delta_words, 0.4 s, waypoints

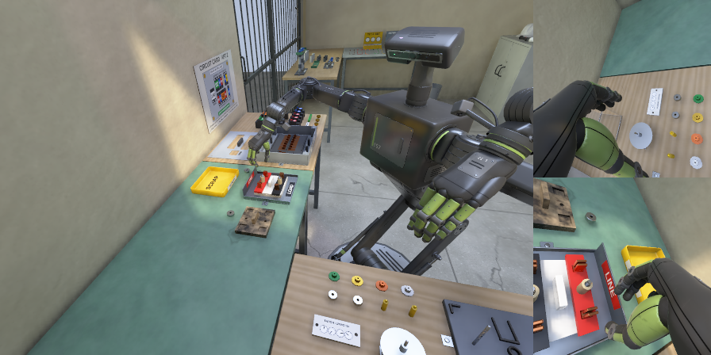R -75 585 950, 0 100 -1, -85 -1 -53, 38, tips 15 21 125, 24 73 126, 6 73 125, -10 40 65, -21 40 59. L 299 365 346, 0 100 0, 93 0 36, 96, tips 15 12 123, 21 -106 124, 4 -106 125, -13 -107 122, -28 -104 102. Base. Camera 1537, -5 58 81, 100 8 0

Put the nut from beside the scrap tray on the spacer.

R left 46 down 17 away 43 tipaway 1 ccw 27 open 1t500499500i500500500m500500500r500500500l500500501 L right 0 tipaway 0 B500500500
